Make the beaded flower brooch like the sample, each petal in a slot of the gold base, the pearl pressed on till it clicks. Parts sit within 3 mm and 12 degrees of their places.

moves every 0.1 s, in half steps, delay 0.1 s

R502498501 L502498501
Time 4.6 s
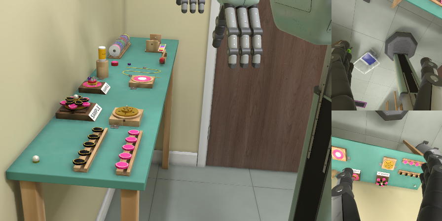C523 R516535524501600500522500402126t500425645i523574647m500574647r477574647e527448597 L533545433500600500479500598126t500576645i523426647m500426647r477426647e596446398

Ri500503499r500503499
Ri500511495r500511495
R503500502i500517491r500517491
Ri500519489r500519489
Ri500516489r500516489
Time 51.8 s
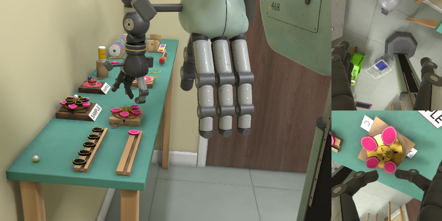C523 R481607517499600498455502589027t500477629i523600632m500522631r477602629e514505577 L514545363500600500476501597126t500576645i523426647m500426647r477426647e578446330

R503486470500602500500
R503488470500600500500
R505492471500600500500
R506494469500602500500
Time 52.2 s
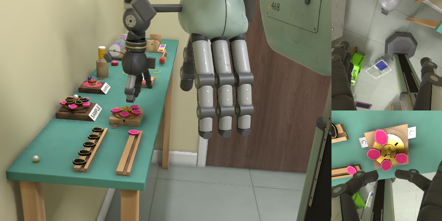C523 R481603511499600499527501596027t500477629i523600632m500522631r477602629e509503573 L514545363500600500476500597126t500576645i523426647m500426647r477426647e578446330

R506496469500600500500e471494475
R505496471500600500500
R503498470500602500500
R505500471498602499500
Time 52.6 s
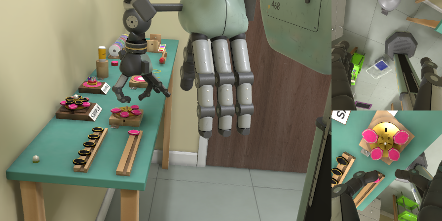C523 R482603505499600501586501552027t500477629i523600632m500522631r477602629e504503568 L514544363500600499476501597126t500576645i523426647m500426647r477426647e578446330

R505502471497602500500e480502477
R505504471499602502500e476502472
R505504471499602502500e478508473
R505506471499600502500e480508477
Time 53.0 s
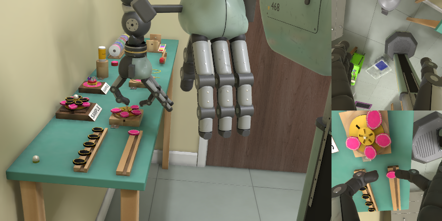C523 R482603498500600501598501478027t500477629i523600632m500522631r477602629e499504563 L514545363500600500476500597126t500576645i523426647m500426647r477426647e579447330

R505510471497600500500e478512476
R503512470497600500500e480514474
R504516472498598499500e479514471
R505520474500592500500
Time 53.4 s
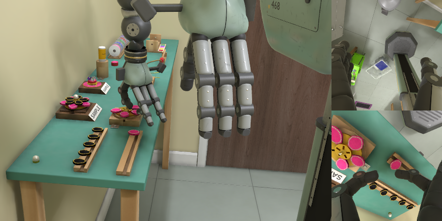C523 R483606492500600500557500418027t500477629i523600632m500522631r477602629e495506558 L514545363500600500476501597126t500576645i523426647m500426647r477426647e578446330

R504524478499578502500
R503528482499562502500
R505530491499540502500
R504526495500520500500
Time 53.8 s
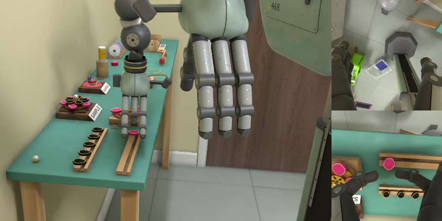C523 R483611487500600500501500400027t500477629i523600632m500522631r477602629e492511553 L514545363500600500476500597126t500576645i523426647m500426647r477426647e579446330

R503516500
hold
R502498501499500502500
hold
